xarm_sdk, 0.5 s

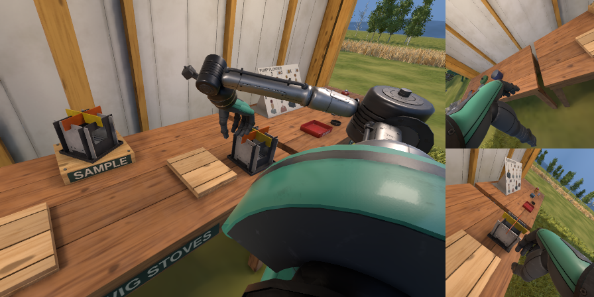R 329 -569 218, 5 -9 -99, -22 -97 7, 23, tips 15 28 124, 21 66 125, 4 66 125, -12 66 121, -27 69 109. L 360 445 341, 0 0 -100, -100 -1 0, 96, tips 15 12 123, 21 -106 124, 4 -106 125, -13 -107 122, -28 -104 102. Base. Head -59 30. Camera 86 -77 506, 40 -74 -54, -85 -52 7
right.set_servo_cartesian([329.5, -568.7, 217.5, 175.7, -4.2, -12.4])
right.set_gripper_position(206)
right.move_thumb(14.7, 27.9, 124.0)
right.move_index(21.4, 66.1, 125.2)
right.move_middle(3.7, 66.2, 125.0)
right.move_ring(-12.4, 66.5, 121.4)
right.move_little(-27.3, 68.7, 109.2)
left.set_servo_cartesian([359.5, 444.6, 341.4, 179.9, -0.1, -89.5])
left.set_gripper_position(850)
left.move_thumb(15.0, 12.0, 123.1)
left.move_index(21.1, -105.7, 124.2)
left.move_middle(4.0, -106.2, 125.3)
left.move_ring(-12.5, -106.9, 121.5)
left.move_little(-28.1, -104.4, 102.2)
base.move(0.0, 0.0, 0.0)
head.move(-58.9, 30.0)

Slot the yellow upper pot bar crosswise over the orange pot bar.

finish()
